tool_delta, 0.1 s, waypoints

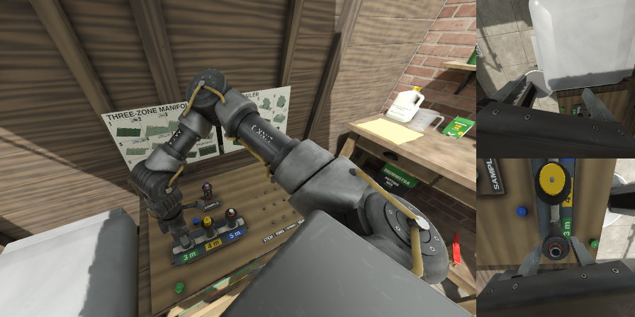R -198 562 263, 0 100 1, 59 0 -81, 57. L -523 348 -23, 0 100 0, -7 0 100, 110. Base. Camera 694, 0 64 77, 100 0 0

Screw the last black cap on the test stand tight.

R500500500500499421500 L500500500 B500500500
